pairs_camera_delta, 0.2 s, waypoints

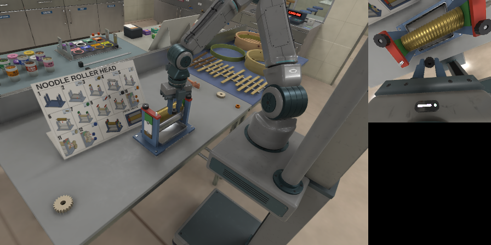R -41 -50 896, -12 77 63, 86 -23 45, 25. Base. Camera 717, 12 -77 -63

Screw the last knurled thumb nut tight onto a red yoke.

position x=-25 y=-20 z=-20 rotation rx=+2.3 ry=-15.0 rz=-12.2 grip=-25 | base forward=+0 left=+0 turn_left=+0.0
